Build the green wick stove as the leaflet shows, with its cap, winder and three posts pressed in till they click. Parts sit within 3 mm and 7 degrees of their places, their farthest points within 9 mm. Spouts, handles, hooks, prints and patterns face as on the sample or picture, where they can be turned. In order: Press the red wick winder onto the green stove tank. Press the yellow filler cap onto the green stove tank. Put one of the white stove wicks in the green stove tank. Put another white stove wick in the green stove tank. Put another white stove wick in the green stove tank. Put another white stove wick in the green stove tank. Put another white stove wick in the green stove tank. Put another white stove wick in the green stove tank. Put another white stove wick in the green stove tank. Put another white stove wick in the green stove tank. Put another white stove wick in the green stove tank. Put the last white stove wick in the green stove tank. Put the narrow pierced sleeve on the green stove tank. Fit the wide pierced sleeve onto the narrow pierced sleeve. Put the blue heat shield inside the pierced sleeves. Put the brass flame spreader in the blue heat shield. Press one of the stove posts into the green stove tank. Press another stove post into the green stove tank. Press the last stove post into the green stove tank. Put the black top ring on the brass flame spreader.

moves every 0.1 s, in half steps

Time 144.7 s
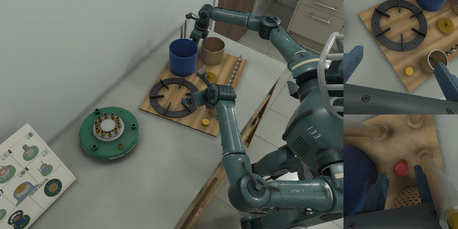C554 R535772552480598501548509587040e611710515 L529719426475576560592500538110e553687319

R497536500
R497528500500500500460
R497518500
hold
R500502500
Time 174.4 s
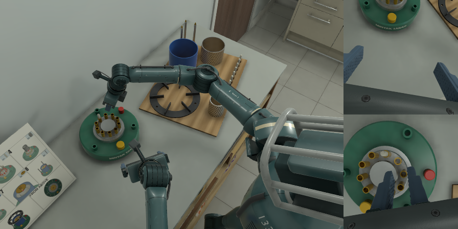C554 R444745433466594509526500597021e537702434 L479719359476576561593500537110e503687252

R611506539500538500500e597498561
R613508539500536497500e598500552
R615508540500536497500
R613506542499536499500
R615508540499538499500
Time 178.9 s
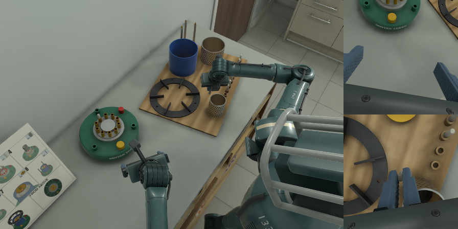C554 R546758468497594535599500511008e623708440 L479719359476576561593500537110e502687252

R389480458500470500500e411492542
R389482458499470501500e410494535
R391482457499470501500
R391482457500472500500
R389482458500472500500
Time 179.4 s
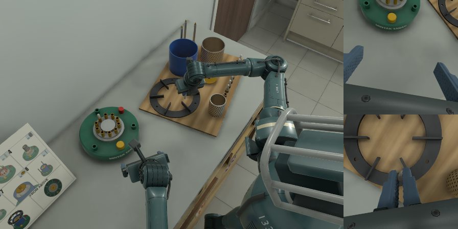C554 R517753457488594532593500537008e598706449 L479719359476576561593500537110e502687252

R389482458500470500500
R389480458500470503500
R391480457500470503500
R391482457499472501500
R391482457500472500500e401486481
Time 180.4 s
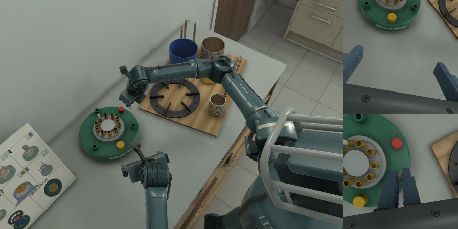C554 R462743436474594522563500577008e546699440 L479719359475576561593500537110e502687252

R389482456501470501500
R391484457500468503500
R396490460500470503500
R409500467501474501500
R436512476501484501500
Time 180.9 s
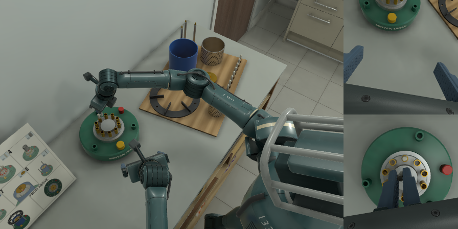C554 R434740424469594514541500591008e524698420 L479719359476576561593500537110e502687252

R465518488
R486514497
hold
hold
hold
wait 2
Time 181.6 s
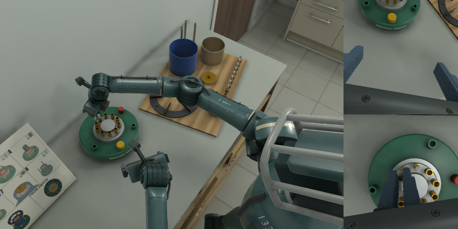C554 R427742421468594513536500593008e520699415 L479719359476576561593500537110e502687252

hold
hold
R500518503e499500501
R500534503
R499538501
R500534500
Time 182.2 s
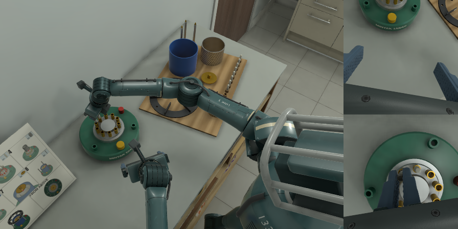C554 R427749422468594513536500593008e520701415 L479719359476576561593500537110e502687252

R499532499
R500532500
R500534500
R501532501
R501522501
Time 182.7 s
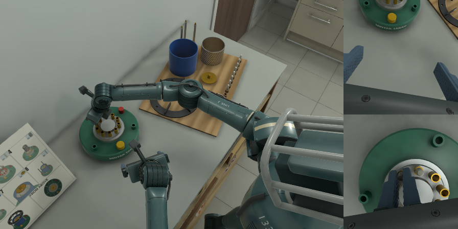C554 R427756422468594513536500593008e520704416 L479719359476576561593500537110e502687252

hold
hold
R499506501500500497510
R499504501
R500498500
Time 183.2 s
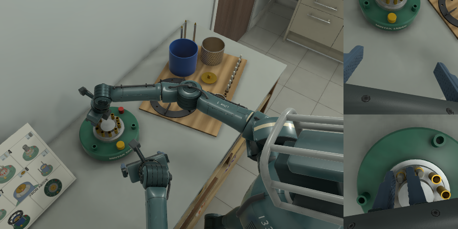C554 R427757422469594513536500593018e520705415 L479719359476576561593500537110e502687252

R500492500
R500480500
R503468500
R511456506
R523452511500500500503
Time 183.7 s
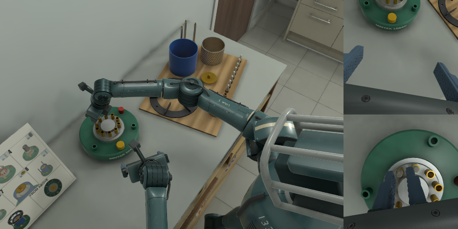C554 R429749422469594513536500593018e521702416 L479719359476576561593500537110e502687252

R551460522500510500500
R579474536500522500500e571484579
R599486544500528500500e581488583
R606494546499530499500e591496576
R609498546499530499500e594500567
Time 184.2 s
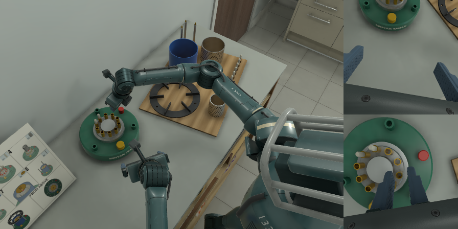C554 R451743432471594519555500584021e538699434 L479719359476576561593500537110e502687252

R611500547499528499500
R609498549499528499500
R608500547499528499500
R608502547500528497500
R609504546500528497500
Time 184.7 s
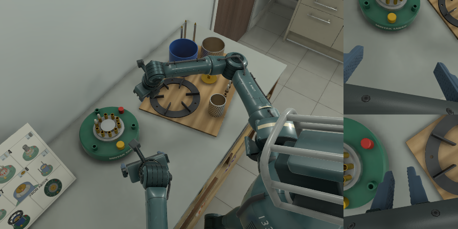C554 R476743443476594525572500569021e562701447 L479719359476576561593500537110e502687252

R611506547500528500500
R608508547500528500500
R608510547499528499500
R606512546499528499500
R606514546501528499500
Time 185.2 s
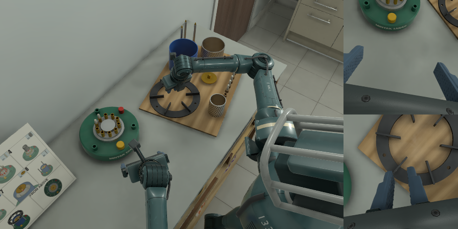C554 R507746457483594530588501547021e588704450 L479719359476576561593500537110e502687252

R606516546501528499500e593516488 Le500498500
R606518546499528499500
R605520544499528499500
R605524544500528500500
R605524544500526500500
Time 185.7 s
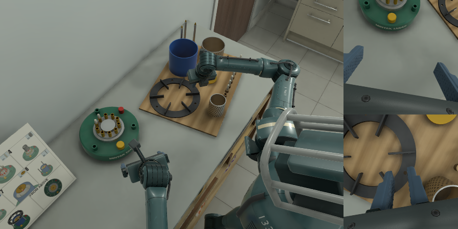C554 R533750468491594533597500525021e612708445 L479719359476576561593500537110e502687252

R605524544500526500500e576514463
R605524544500528500500e570518460
R604526543500528500500
R604528543501530499500
R596532539500528497500
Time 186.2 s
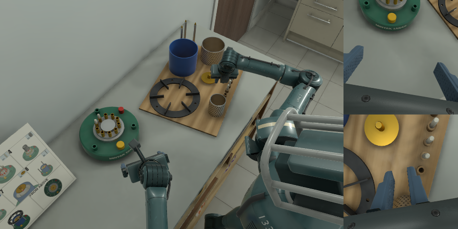C554 R563758480500594534600500498021e631710435 L479719359476576561593500537110e502687252

R581536535500524500500e537512469
R555536524500514500500
R531530514
R511516506
hold
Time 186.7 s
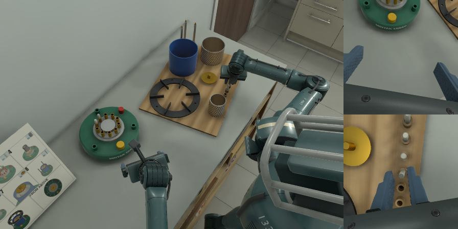C554 R574765485504594534599500489021e637712429 L479719359476576561593500537110e502687252

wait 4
R499500499
hold
hold
hold
R499514499
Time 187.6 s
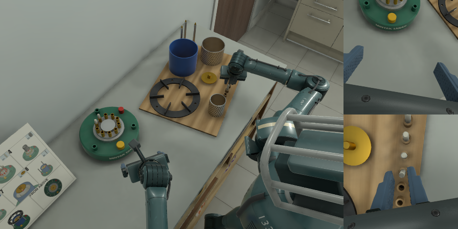C554 R573765485504594534599500489021e637712429 L479719359476576561593500537110e502687252

R499530499
R500534497501500499500
R500528500501500499479
R500518500
hold
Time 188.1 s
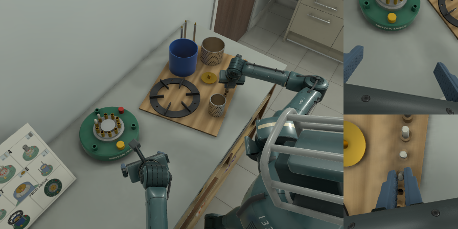C554 R573772485504594535599499489010e637713430 L479719359476576561593500537110e502687252

hold
R500498500
R500486500
R499472499
R487458493
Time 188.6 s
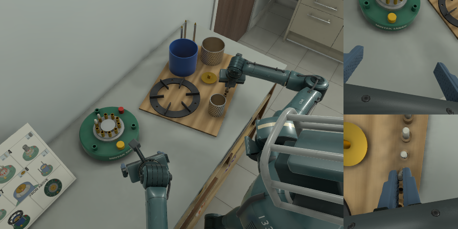C554 R573769484504594535599499489008e637712430 L479719359476576561593500537110e502687252

R470452485500498500500e490500510
R440458472500488500500
R415466461500480500500
R402474454500476500500
R399480451500478500500e440498541
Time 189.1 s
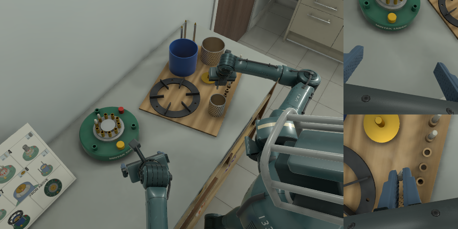C554 R556759477500594535600500501008e629710436 L479719359476576561593500537110e502687252

R399484451500478500500
R396484451499478501500
R398484450499478501500
R398482450500478500500
R399482451500478500500
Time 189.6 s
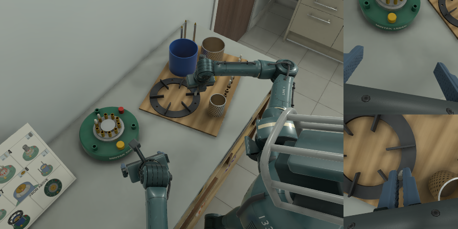C554 R529754463493594534598500521008e608707447 L479719359476576561593500537110e502687252

R398482453500480500500
R398484453499480501500
R399484451499478501500
R398482450500478500500
R396482451500478500500
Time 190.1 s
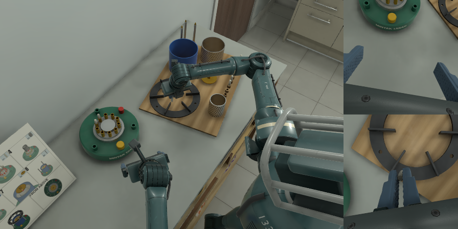C554 R503750451487594532592500539008e583704450 L479719359475576561593500537110e502687252

R396484451500478500500
R399482451500478503500e408482482
R399482451500478503500e408476477
R399480451500478503500e408482471
R398482450500478500500e409484464
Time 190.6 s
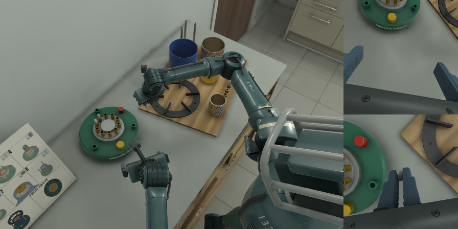C554 R475745437481594528582500557008e557699445 L479719359475576561593500537110e502687252

R399484451500478500500
R398482453500480500500
R398482450500480503500
R398484450500478503500
R399486451501476501500
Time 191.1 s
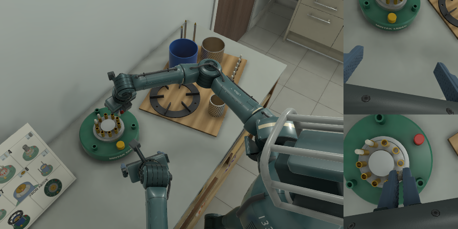C554 R449741424476594524570500571008e534696431 L479719359475576561593500537110e502687252

R401492453500476500500
R411500457501480501500
R438512469500488503500
R466518486
R486514497
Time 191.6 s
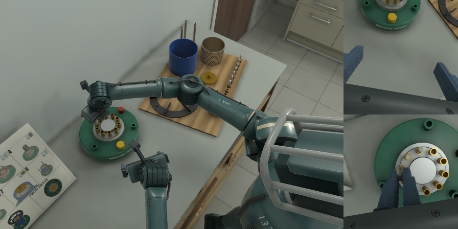C554 R430742415472594520559500581008e519697414 L479719358476576561593500537110e502687252

R497506500500500500500
hold
R501500501
R500502500
R500516500e501500501
R500532500501500499500
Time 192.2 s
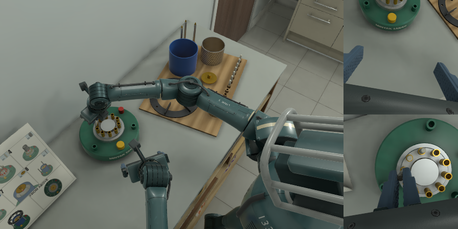C554 R429744415472594520559500581008e519698413 L479719359476576561593500537110e502687252

R500536503
R500532500
R500530500
R500532500
R501534501
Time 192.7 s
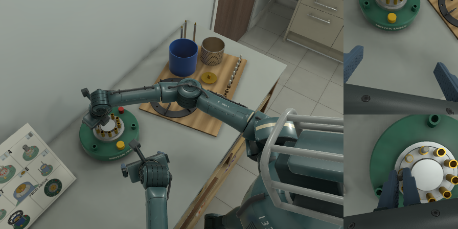C554 R429752415473594521559499581008e519701414 L479719358476576561593500537110e502687252

R501532501
R501522501
hold
hold
R500504500500500500510
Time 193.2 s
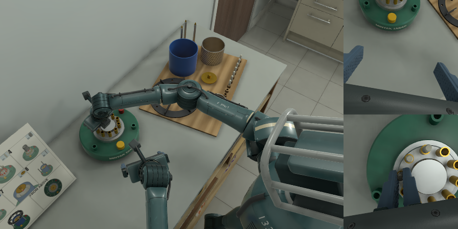C554 R429755415472594521559500581008e519703414 L479719358476576561593500537110e502687252

hold
R500502500
R500494500
R500480500
R501468501
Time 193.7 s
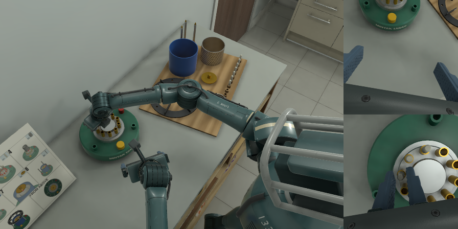C554 R429753415472594521559500581018e519703414 L479719359476576561593500537110e502687252

R509458506
R521454510500500500503
R550460526499500499500e540478553
R578472540e566484579
R595486552e583490587
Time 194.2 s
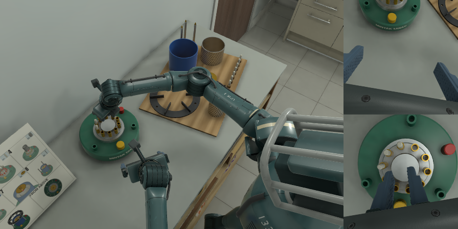C554 R441744421472594520559500581021e527698425 L479719359476576561593500537110e502687252

R601494552500500497500
R601498552499500496500
R601498552
R602498553497500497500
R602498553
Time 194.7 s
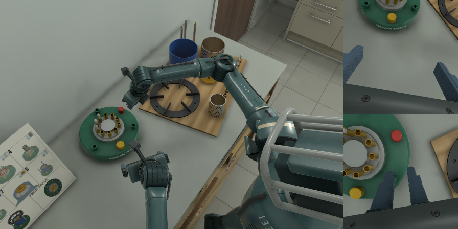C554 R468743435474595519559500581021e551699443 L479719359476576561593500537110e502687252

R601500552
R599502553497500497500
R599504553
R599506553
R599508550500500497500
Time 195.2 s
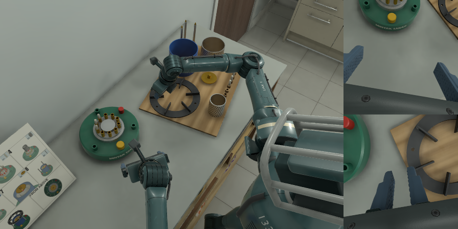C554 R494744449475595518559500581021e578703450 L479719359476576561593500537110e502687252

R601510552
R598512552499500496500e598518492
R598512552e593522485
R598514552e593526479
R598516552499500499500
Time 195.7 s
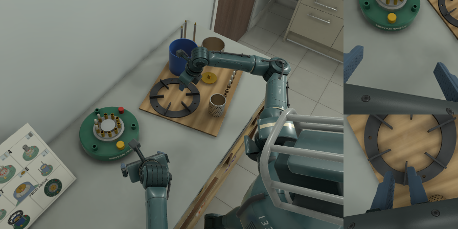C554 R520747462477596517559500581021e604708448 L479718359476576561593500537110e502687252

R598520552
R598522552497500497500
R597522550
R598522552e565516463
R598522552500502497500e561518461
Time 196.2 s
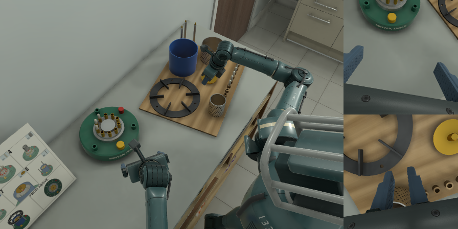C554 R546753476478596515559500581021e624712439 L479719359476576561593500537110e502687252

R597524550e548514466
R595526552499500499500
R595526552499500499500
R591530547
R580536542500500497500
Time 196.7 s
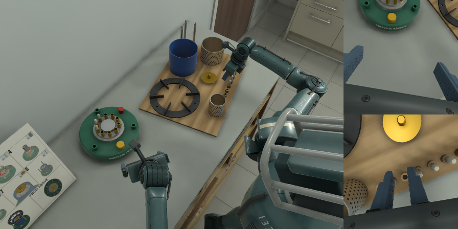C554 R570760489479597514559500581021e636714430 L479719359476576561593500537110e502687252

R554536528e511516486
R527530515e504514493
R509518506
hold
hold
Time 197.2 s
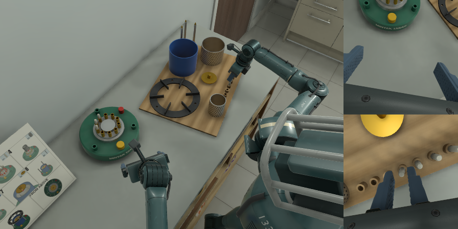C554 R576765492480597514559500581021e637716428 L479719359476576561593500537110e502687252

R501514499
R503528497500502500500
R501534499
R500528500500500500479
R500518500
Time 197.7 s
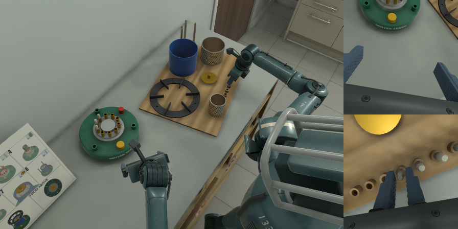C554 R576772491481597514559500581012e638718428 L479719359476576561593500537110e502687252

hold
hold
R500498500
R500486500
R497470500
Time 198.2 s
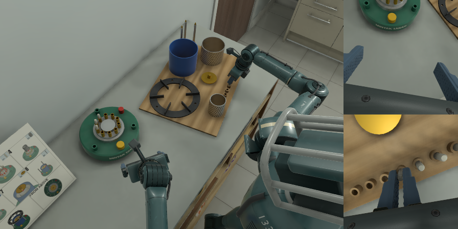C554 R576770491480597515559500581009e638718428 L479719359476576561593500537110e502687252

R486456492
R467452482
R439458465500494500500e485494516
R416466451500488500500e472496526
R403474444500488500500e463496531
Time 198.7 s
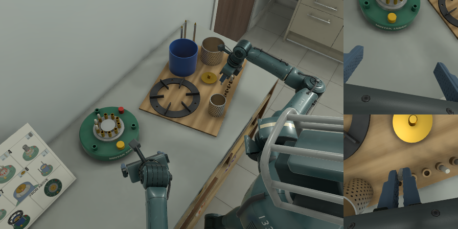C554 R562759483480597514555499584009e635715431 L479719359476576561593500537110e502687252

R402480443500488500500
R399484443500488500500
R401484441500490500500
R401484441499490501500e437490539
R402482443499488501500e430494537
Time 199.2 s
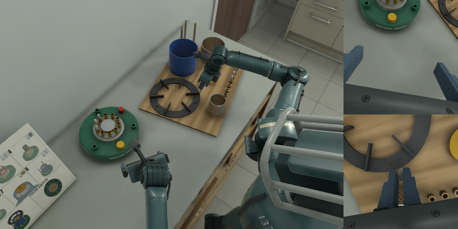C554 R538755470479597512548499588009e621712441 L479719359476576561593500537110e502687252

R401482444500488500500
R399484443500490500500
R399484443500490500500
R401482444499488501500
R401482444499488501500
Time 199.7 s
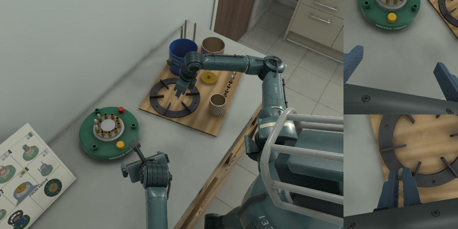C554 R509750453478597509537500593009e599707449 L479719359476576561593500537110e502687252

R401482444500490500500
R402484443500490500500
R402484443500490500500
R401482444499490501500
R401482444500488503500
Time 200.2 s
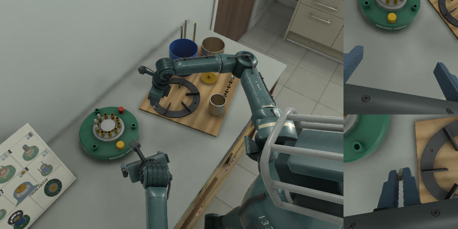C554 R483746438477597507529500596009e572701449 L479719359476576561593500537110e502687252

R401482444501488501500e398474472
R401484444500490500500
R399480443500490500500
R399484443500488503500
R399482443500488503500
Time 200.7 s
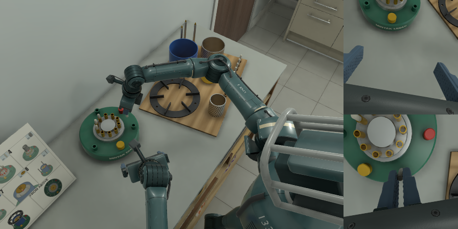C554 R457741423476597504519500598009e545696439 L479719359476576561593500537110e502687252

R401484444501490501500
R405492446501490501500
R412500450501490501500
R436510465499492501500
R465518482
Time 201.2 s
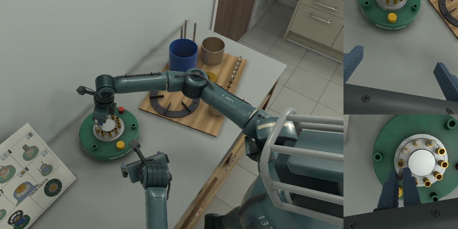C554 R436741410476597502511500599009e524696420 L479719358476576561593500537110e502687252

R486514497
hold
hold
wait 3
R501502501
hold
